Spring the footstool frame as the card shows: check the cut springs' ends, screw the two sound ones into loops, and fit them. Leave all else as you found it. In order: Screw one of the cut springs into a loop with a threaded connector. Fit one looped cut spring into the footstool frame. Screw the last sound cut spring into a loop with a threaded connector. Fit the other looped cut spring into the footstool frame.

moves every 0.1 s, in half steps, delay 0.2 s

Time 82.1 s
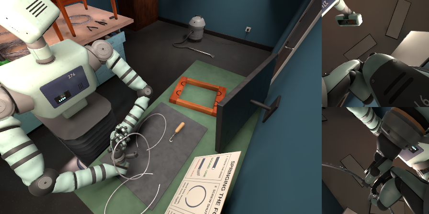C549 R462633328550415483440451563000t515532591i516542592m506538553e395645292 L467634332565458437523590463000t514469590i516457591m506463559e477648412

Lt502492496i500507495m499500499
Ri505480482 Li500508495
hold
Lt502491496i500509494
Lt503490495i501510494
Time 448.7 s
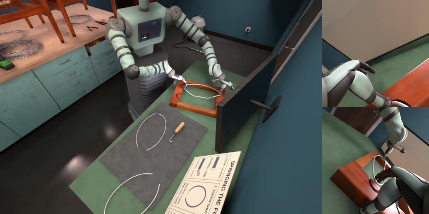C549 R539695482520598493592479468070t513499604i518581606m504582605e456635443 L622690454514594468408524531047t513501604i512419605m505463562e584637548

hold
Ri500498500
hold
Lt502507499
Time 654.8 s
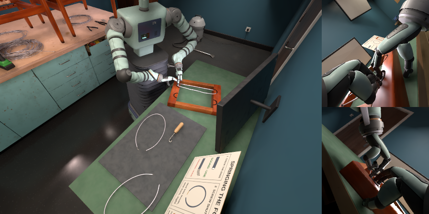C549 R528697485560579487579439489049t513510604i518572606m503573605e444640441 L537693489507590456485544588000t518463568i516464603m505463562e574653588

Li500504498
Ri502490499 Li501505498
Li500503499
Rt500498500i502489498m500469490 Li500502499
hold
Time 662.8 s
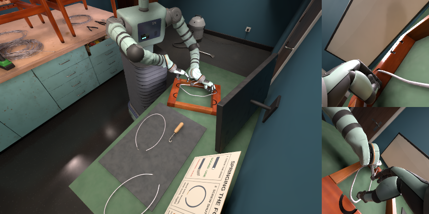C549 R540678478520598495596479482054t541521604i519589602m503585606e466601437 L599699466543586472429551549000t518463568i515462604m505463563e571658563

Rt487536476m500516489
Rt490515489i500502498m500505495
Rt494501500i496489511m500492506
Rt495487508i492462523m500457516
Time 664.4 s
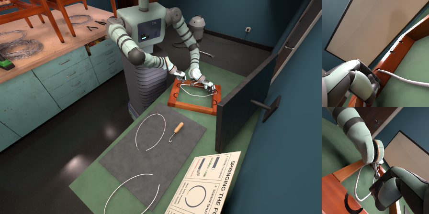C549 R542684479521598495595479478000t518538568i515541605m505536562e467607438 L599699466543586472429551549000t518463568i514459604m505463563e571658563

R499516504500502498500
R495514503 Li500501499
R493512502 Li500498500
R489506503 Li500502500
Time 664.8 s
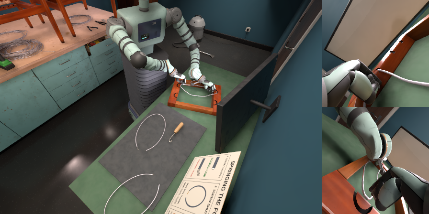C549 R542691480521598495595479475000t518538568i515541605m505536562e469613440 L599699466543586472429551549000t518463568i515460604m505463563e571658563

R485500504 Li500498502
R485496504 Li500500501
R485496504 Li500501500
R482496506i500498499 Li500499500
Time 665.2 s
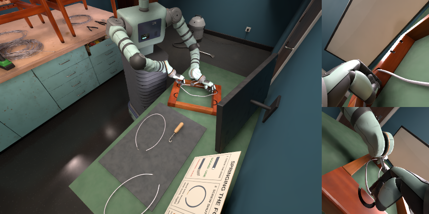C549 R540692480521598495594479475000t518538568i515542605m505536562e467616440 L599700466543586472429551549000t518463568i515460604m505463563e571658563

R482496506i500497499
R482496506e499496498
R485498504 Li500501500
Ri500495498
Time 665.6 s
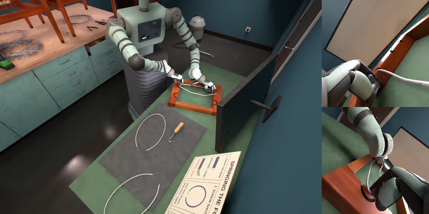C549 R537692482521598495594479475000t518538568i514543605m505536562e466616439 L599700466543586472429551549000t518463568i515460604m505463563e571658563

Li500501500
R496496501i501493498 Li500499500
Ri501493498
Ri501492497
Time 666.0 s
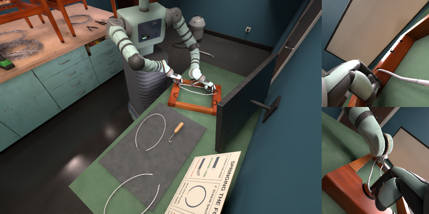C549 R536692482521598495595479475000t518538568i514544606m505536562e465616439 L599700466543586472429551549000t518463568i515461604m505463563e571658563

Ri501491497
Li500499501
Ri501491497
hold
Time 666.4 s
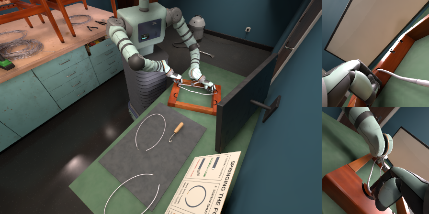C549 R536692482521598495594479475000t518538568i514543605m505536562e465616439 L599700466543586472429551549000t518463568i515462604m505463563e571658563

Ri501491497
Lt500499499
hold
R493498502
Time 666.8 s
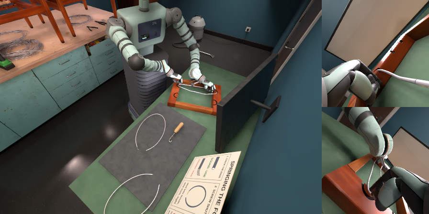C549 R536692482521598495594479475000t518537568i514541605m505536562e465616439 L599700466543586472429551549000t518463568i515462604m505463563e571658563

R489498503 L500496500i499499500
R487496503 L502496499
R488496505i502491497 Lt499500500i499498501
R488498505 L502496500
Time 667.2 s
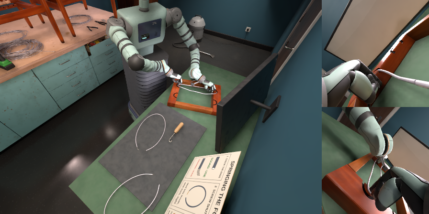C549 R535692482521598495594479475000t518537568i514542605m505536562e465616439 L599699466543586472429551549000t518462567i515463603m505463563e571658563

R486498505i502489496 L504496501i499496502
R486498505500500502500i501488495 Li498494502
R486498505i501487495 L504496501
Ri502485494
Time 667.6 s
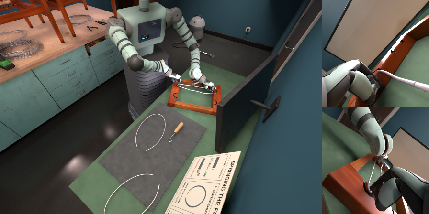C549 R534692482521598495594478475000t518537568i515544606m505536562e464616438 L600699466543586472429551549000t517463567i515466602m505463563e571658563

R491498502500500500500i503482493 Lt500499500i498492503
Ri503481493 Li498491503
Ri503480492 Li498490503
Ri503479491 Li497489503
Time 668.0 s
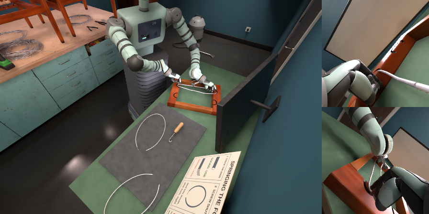C549 R533692483521598494594478475000t518537568i514546606m505536562e464617438 L600699466542586472429551549000t517463567i515466602m505463563e571658563

Ri504478491 Li497488504
Ri505478490 Li497487504
Ri505477490 Lt501498500
R489500503 L504498499i497485504
R486504505i505477489 L506498499
R485504504i506477489 Li496482505
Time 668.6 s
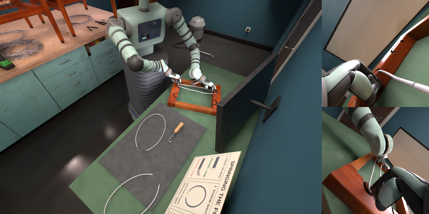C549 R533692483521598494594478475000t518537568i514544606m505536562e464617438 L600699466542586472429551549000t518463568i515466602m505463563e571658563

R485504504i506476488 L508496500i496480505
R485504504i506474487 L509496498t499498500i496479505
R485504504 L511498498i496481505
R483504504i507472486 Li496480505
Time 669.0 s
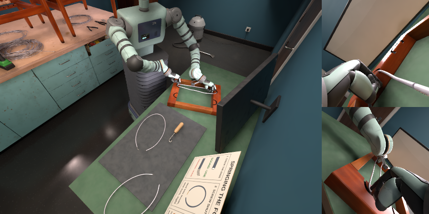C549 R532692483522597494594478475000t518537568i513546606m505536562e463617438 L600699466542586472429551549000t518463568i516466602m505463563e571658563

R483504504i507470485 L511498498i495477505
Ri508469484 Li495476505
Ri508467483 Li495475506
Ri509466482 Li495474506
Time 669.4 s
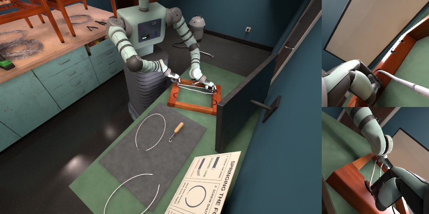C549 R532692483522597494594477475000t518537568i513547606m505536562e463618438 L600699466542586472429551549000t518463568i516467602m505463563e571658563

Ri509466481 Li495472505
Ri509466481 Lt500499500i494471506
Ri509466480 Li494470506
Ri509466480 Li494470505
Li494469505
R485506504502498500500 Lt499500500
R485508504500498498500 Li494468505
R485510504499500498500 Li494468505
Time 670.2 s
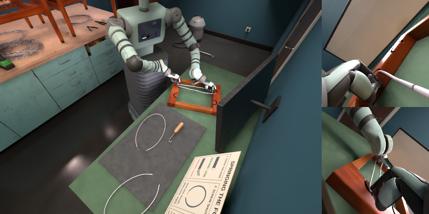C549 R532692483522597494594477475000t518537568i513546606m505536562e463618438 L600699466542586472429551549000t518462568i516466602m505463563e571658563

R483512504499500496500 Li494467505
R483514504500498492500 Li494467505
R483516504497498489500e485526503 Li494466505
R483516504497500487500 Li494466505
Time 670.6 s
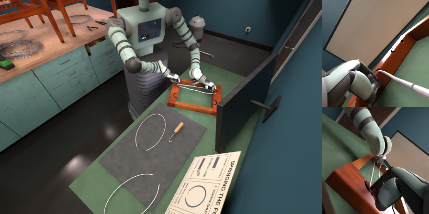C549 R532692483528596493593471476000t518537568i513546606m505536562e461620438 L600699466542586472429551549000t517462567i516466602m505463563e571658563

R483518504497500487500 Li494465505
R483520504497500487500 Lt500501500i494465505
R485520504497500487500 Li494464505
R485518504498500493500
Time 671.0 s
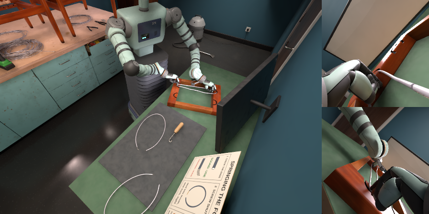C549 R531693483540591490588459477000t518537568i513546606m505536562e457626438 L600699466542586472429551549000t517462567i516466602m505463563e571658563

Li494463505
hold
Li494462504
hold
Li493461504
hold
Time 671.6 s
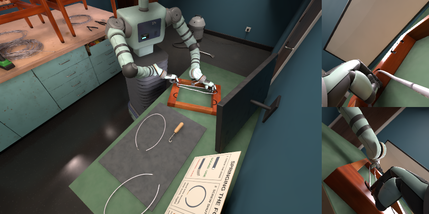C549 R531693483546588488585452478000t518537568i513546606m505536562e455630439 L600699466542586472429551549000t518463567i515466602m505463563e571658563

Lt500501501i493460504
Li493460504
Li493460504
R489518503501500502500
R487520503500498500500
R487520503500498498500
R487520501500500498500
R487522501499500498500
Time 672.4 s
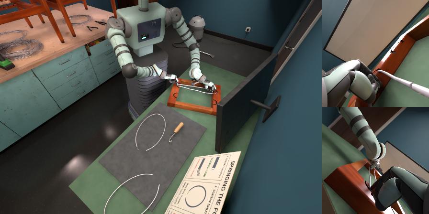C549 R531693483548587488584450478000t518537568i513546606m505536562e454630439 L600699466542586472429551549000t518463568i515465602m505463563e571658563

R487522501499500498500
R487522501500500498500 Lt499502500
R489522502500500500500
R491522502500500500500e501510506 L511498498499500498500
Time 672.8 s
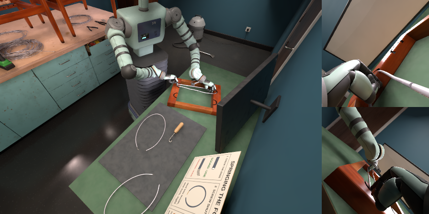C549 R531693483553584486581445479000t518537568i513546606m505536562e453633440 L600699466542586472429551549000t518463568i515465603m505463563e571658563

R492522500500500500500
R492522500500500500500 L511498498t500501501
R492524500500500500500
R494524501500500500500 L509496498i494461503
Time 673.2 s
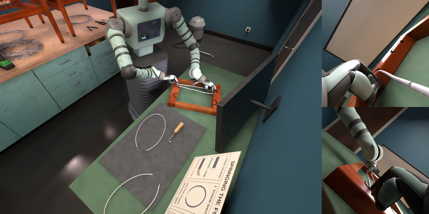C549 R531693483557581486578442479000t518537568i513546606m505536562e452634440 L600699466542586471429551549000t517463567i515464603m505463563e571658563

R494524501500500500500 Li494461503
L511498498i494462503
R494522501499500504500
L511498498499500498500i494463503
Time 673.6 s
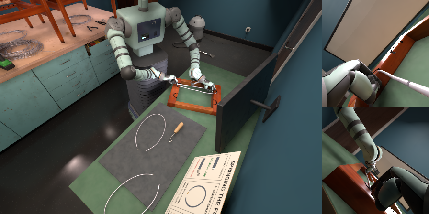C549 R531693483560579485576438480000t518537568i513546606m505536562e451636441 L599699466542586472429551549000t518463568i515463603m505463563e571658563

Li494463503
Lt500501500
hold
Li494464503
hold
Lt499501500
hold
R494522499505496503500 Li494465503
R495522497510490502500
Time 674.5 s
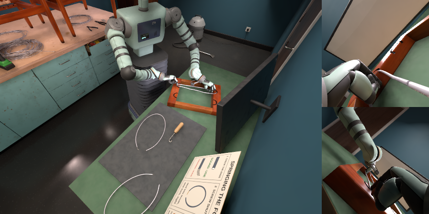C549 R531693483560578484576438480000t518537568i514546606m505536562e451636441 L599699466542586471429551549000t518463567i515462604m505463563e571658563

R497522497512488503500
R497524497514486503500 L509498498i495465503
R495524497516486502500i508469481 Le509494498
R497524497514486501500e487500495 Li495466503
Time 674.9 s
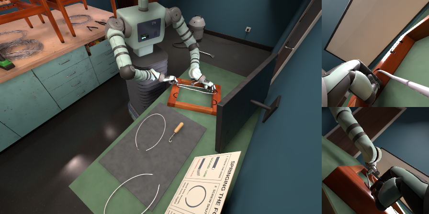C549 R531693483562578494576438481000t518537568i514545606m505536562e451633439 L599699466542586471429551549000t517463567i515462604m505463563e571658563

R497524497514486503500e478508497 L509496498
R495524497514486503500e476512498 L508496500i495467503
R494526499510490502500i507471483e481514502 L506494501i495467503
R494526499505496503500e491514504 L501488502i495468503
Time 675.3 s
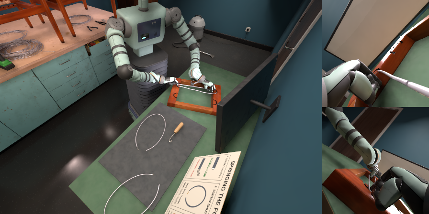C549 R532693482564577509577438483000t517537568i514543605m505536562e448631437 L599699466542586471429551549000t517463567i515461604m505463563e571657563

Re497512505 L497482503t500501501
L497482503i496470502
L497482503i496477501
L495484503t500499500i497481500
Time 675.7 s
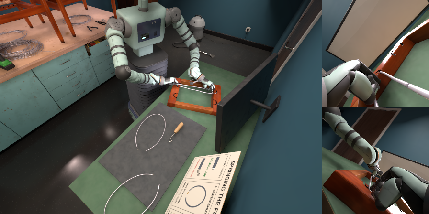C549 R532693482564575513577438483000t518537568i514544606m505536562e445632436 L597697467542586471429551549000t517464568i513453607m505463563e571658564

L489478503i498490500
L478468507500502500500i499493500
L466464512501504502500i502512499
Ri507471483 L464462514501504502500i503518497
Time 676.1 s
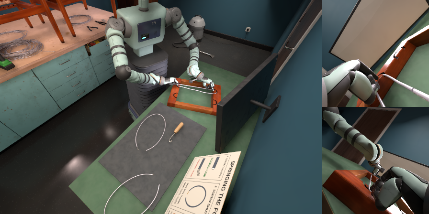C549 R532693482564575513577438483000t517537568i514543605m505536562e445632436 L595693468543586471430552549000t517463568i511440608m505463563e571658565

L460470513501512502500i502516497e506496518
L449484514503522503500i501508498e516488527
L442492517504528501500i500503499e517486531
L440494516503532503500e519482531
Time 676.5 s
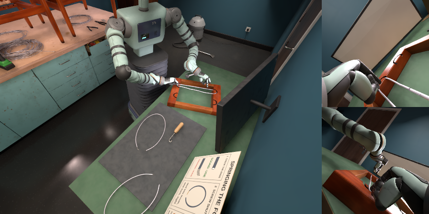C549 R532693482564575513577438483000t518537568i514542605m505536562e445632436 L584686472538587468434549557000t517463568i514459605m505463563e572658571

L440496516503532503500e520480528
L438496516503532503500
L440494516505532503500
L440494516505532503500
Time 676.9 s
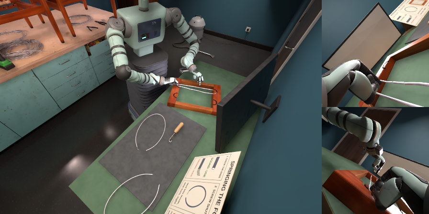C549 R532693482564576513577438483000t517537568i514542605m505536562e445632436 L572685475529588463447547570000t517463568i514460605m505463563e575655576

Ri507471482 L445498515501532502500
L454502513498532501500
L458504512498532501500e523470514
L460506511496532501500
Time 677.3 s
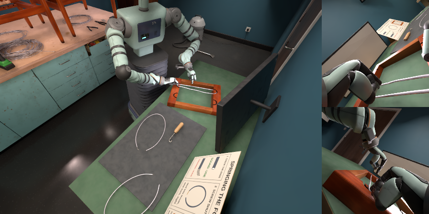C549 R532693482564576513577438484000t518537568i514542605m505536562e445632436 L559685479519589459465545582000t517463568i514460605m505463563e578651580

Ri507471482 L461506509496534499500
L460506511496534499500
L460506511496532501500
L460508513496532501500
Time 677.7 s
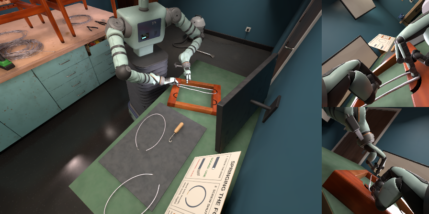C549 R532693482564576513577438484000t517537568i514542605m505536562e445631436 L550686481508588453486548587000t517463568i514460605m505463563e582645583

L467508510498528500500
L476506505498518500500
L481506504498512500500
L483506504498510501500
